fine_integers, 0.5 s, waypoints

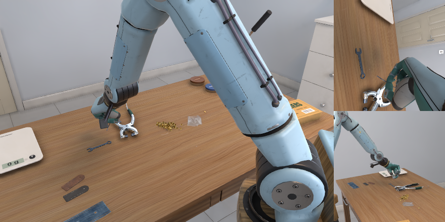R 755 -358 68, -10 -50 -86, 99 -16 -2, 0, tips 18 40 106, 20 51 108, 6 45 64, -10 42 58, -22 41 52. Camera 395 399 581, 18 -85 -50, -98 -21 0
75478,-35785,6837,20909,17945,-5910,0,1790,3965,10606,1978,5136,10776,643,4452,6429,-962,4167,5752,-2168,4110,5204

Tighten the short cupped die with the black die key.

74009,-37008,7145,15816,19029,-6937,0,1820,4295,10407,2020,4792,10583,645,4461,6431,-977,4112,5809,-2107,4029,5262
